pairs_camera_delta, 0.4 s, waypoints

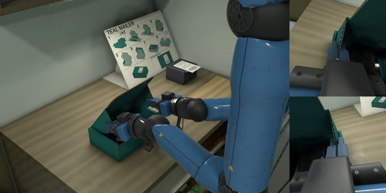R 22 19 1199, -69 -12 72, 70 -34 62, 6. L -120 103 1070, -70 6 71, 61 -46 64, 6. Base. Camera 774, -1 -85 -53

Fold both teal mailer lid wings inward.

R: position x=+1 y=+10 z=+3 rotation rx=+2.4 ry=-1.8 rz=+2.1 grip=-6 | L: position x=+4 y=+8 z=+4 rotation rx=+2.4 ry=-1.1 rz=+2.4 grip=-6 | base forward=+0 left=+0 turn_left=+0.0
